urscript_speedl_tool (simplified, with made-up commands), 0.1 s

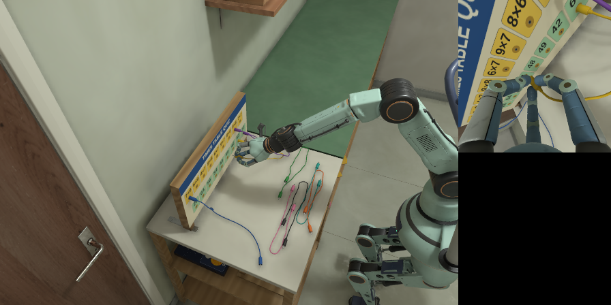R -17 1024 922, -69 65 30, 61 76 -24, 10, tips 0 -16 147, 11 2 144, -12 2 145. Base. Camera 1198, -4 73 68, 100 6 0

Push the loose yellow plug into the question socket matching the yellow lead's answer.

speedl(in_tool([0.041, -0.072, 0.005, 0.00, 0.34, 0.36]), a=5)
rq_move(255)
set_thumb([0.000, 0.000, 0.000])
set_index([0.000, 0.000, 0.000])
set_middle([0.000, 0.000, 0.000])
set_base([0.000, 0.000, 0.00])
